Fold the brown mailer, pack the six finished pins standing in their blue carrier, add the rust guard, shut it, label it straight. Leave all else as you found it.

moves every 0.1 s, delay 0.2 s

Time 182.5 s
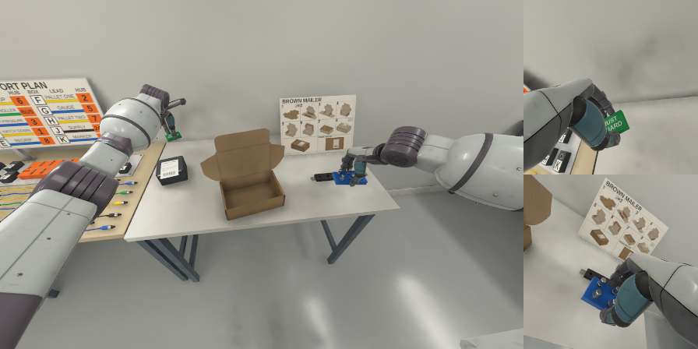C546 R587624371500600499498501600051t522521653i530592655m505593655e666552260 L381625446500600499560499420039t521473653i529414655m505413654e395577309 E493545

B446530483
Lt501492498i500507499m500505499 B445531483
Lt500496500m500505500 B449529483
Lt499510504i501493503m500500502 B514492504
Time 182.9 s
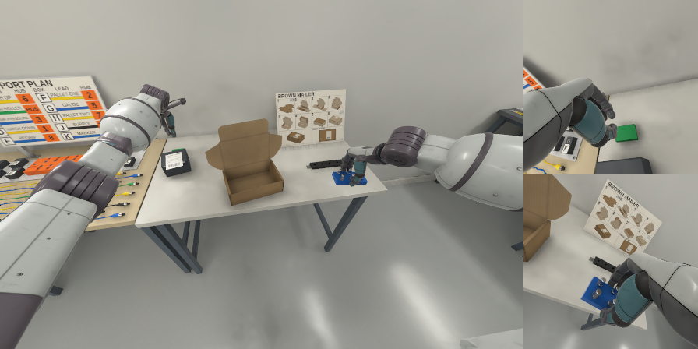C545 R587623372500600500498500600051t522521653i530592655m505593655e667552263 L381623447500600500560500420012t523455649i529426652m506419653e396577312 E493545

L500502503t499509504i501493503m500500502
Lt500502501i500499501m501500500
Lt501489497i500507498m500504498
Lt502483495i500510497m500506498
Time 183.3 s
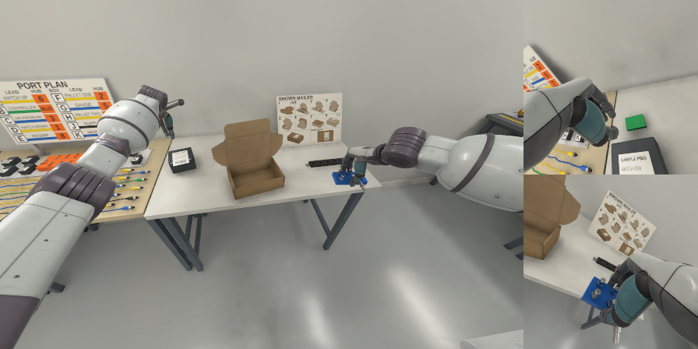C545 R586623372500600501498499600051t522521653i530592655m505592655e665552263 L380622448500600501560501420020t522462653i530422654m506420654e394577311 E493545

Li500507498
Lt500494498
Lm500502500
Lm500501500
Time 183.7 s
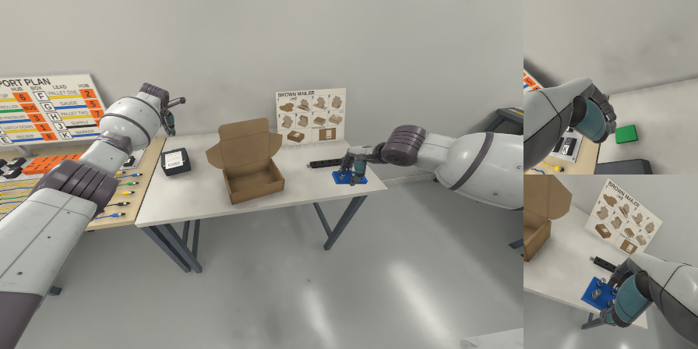C545 R588621373501600501498499600051t522521653i530592655m505592655e669553267 L381621449501600501560500420000t523447649i530431652m506426652e398577315 E493545

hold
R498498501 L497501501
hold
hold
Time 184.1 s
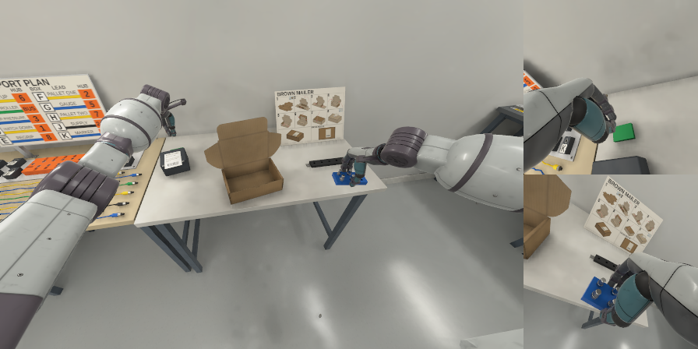C546 R587624371500600499498501600051t522521653i530592655m505592655e667552260 L381625446500600499560499420000t523447649i530431652m506427652e395577309 E493545

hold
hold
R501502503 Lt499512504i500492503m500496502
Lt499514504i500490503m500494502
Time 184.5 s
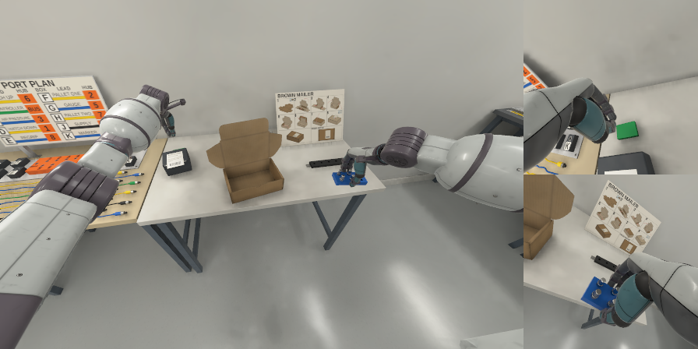C545 R587623372500600500498500600051t522521653i530592655m505592655e667552262 L381624447500600500560500420000t523447649i530431652m506427652e395577311 E493545

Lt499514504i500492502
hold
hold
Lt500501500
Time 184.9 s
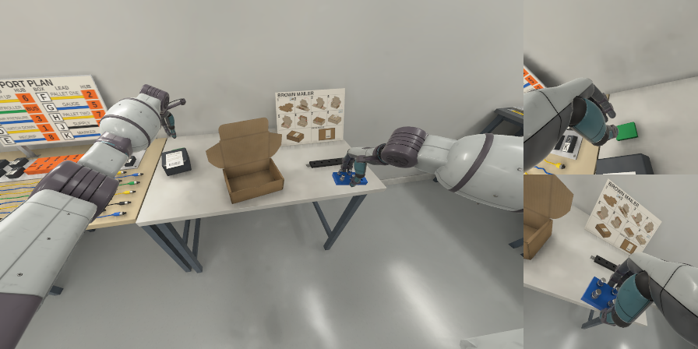C545 R587623372500600500498500600051t522521653i530592655m505592655e667552263 L381623447500600500560500420020t521462653i530422655m506421654e396577311 E493545

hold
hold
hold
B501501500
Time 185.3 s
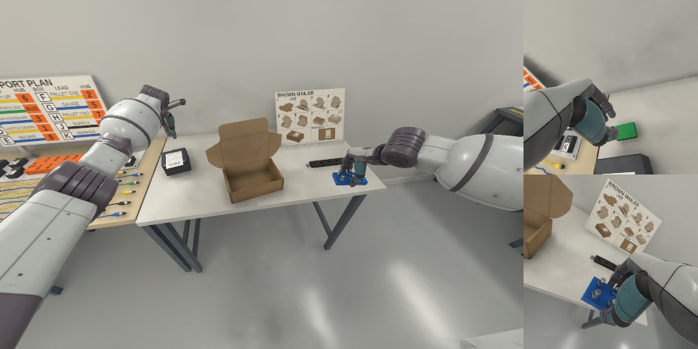C545 R587623372500600500498500600051t522521653i530592655m505592655e667552262 L381624447500600500560500420021t521463653i530421655m506421655e396577311 E493545

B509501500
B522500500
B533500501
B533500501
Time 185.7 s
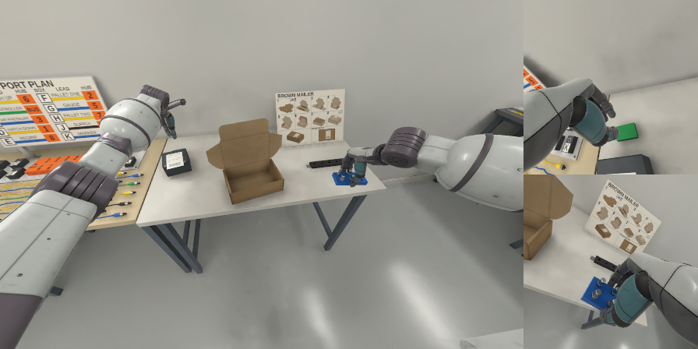C545 R587622372500600501498499600051t522521653i530592655m505592655e667553264 L381622448500600501560500420021t521463653i530421655m506421655e395577313 E493545

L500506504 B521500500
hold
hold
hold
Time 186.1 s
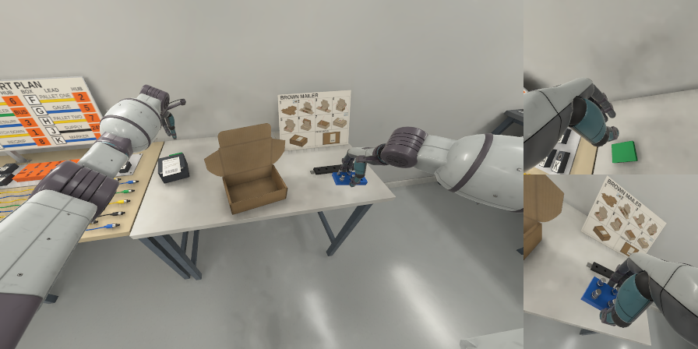C546 R587624370501600499498501600051t522521653i530592655m505592655e668552259 L381626446500600499560499420021t521463653i530421655m506421655e396577307 E493545

hold
hold
Rt500518497m501493498
hold
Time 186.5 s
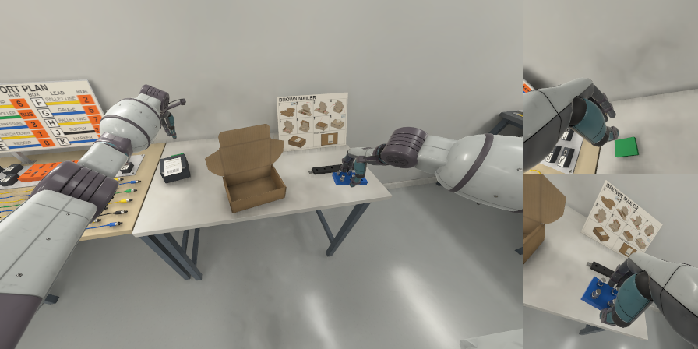C545 R587623372500600500498500600051t522521653i530592655m505592655e667552263 L381624447500600500560500420021t521463653i530421655m506421655e395577311 E493545

hold
hold
R500499499
L500503501t500502500i500498500m500498500
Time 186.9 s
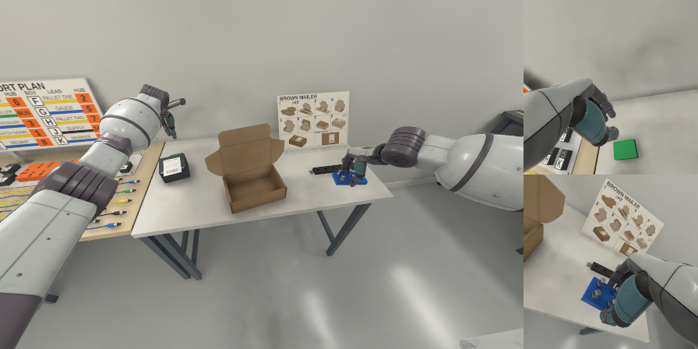C545 R587623372500600500498500600051t521521653i530592655m506592655e667552262 L381623447500600500560500420021t521463653i530421655m506421655e396577311 E493545

R499500502 L499507499499503500500t500503500i500497500m500497500
L499509495499505500500t500502500i500498500m500498500
L498509492499505499500t500504500i500496500m500496500
L499508492500505499500t500502500i500498500m500498500
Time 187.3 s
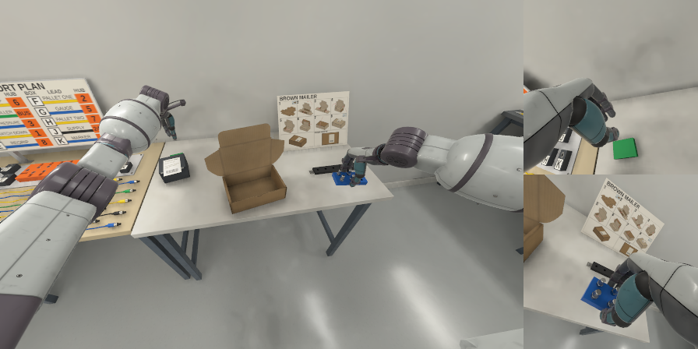C545 R587623372500600500498500600051t521521653i530592655m506592655e667552262 L380626446500600499557499418026t521465653i530419655m506419655e394578309 E493545

L500509493500506499500t500505500i500495500m500496500
L499512493499506499500t500501500i500499500m500499500
L499511494499506499500t500504500i500496500m500496500
L499510494499505499500t500501500i500499500m500498500
